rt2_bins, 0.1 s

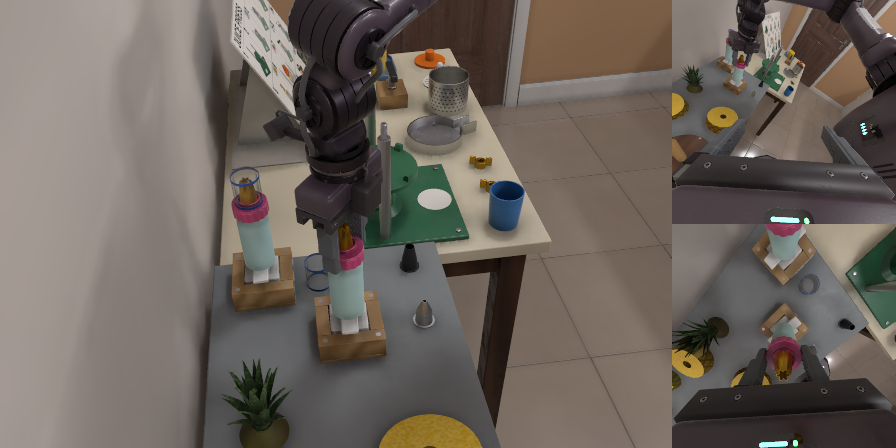R 518 -332 961, 0 0 -100, -67 -74 0, 47. L 310 47 1182, -5 -87 -50, -90 -18 39, 110. Camera 592 245 1497, -9 -76 -65, -98 16 -6

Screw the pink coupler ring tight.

0 128 128 128 128 128 88 170 128 128 128 128 128 128 0
